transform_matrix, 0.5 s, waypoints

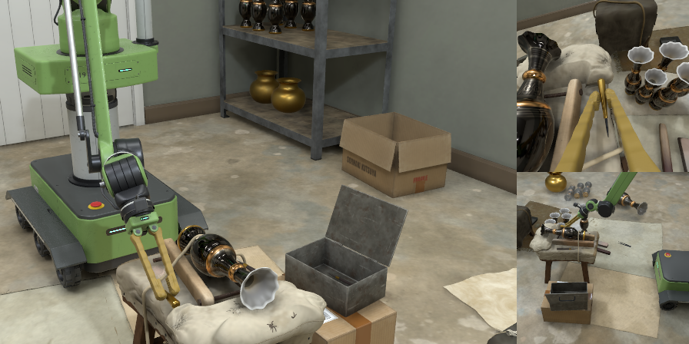R 975 -205 363, 72 0 -70, -1 -100 -1, 10. Camera 1983 -653 1026, -78 51 -36, 55 84 1
matrix: 0.697 -0.010 0.717 0.975 -0.011 -1.000 -0.003 -0.205 0.717 -0.005 -0.697 0.363; gripper: 0.010

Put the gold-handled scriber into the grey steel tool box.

matrix: 0.642 0.031 0.766 0.970 0.015 -1.000 0.028 -0.189 0.766 -0.006 -0.643 0.434; gripper: 0.000
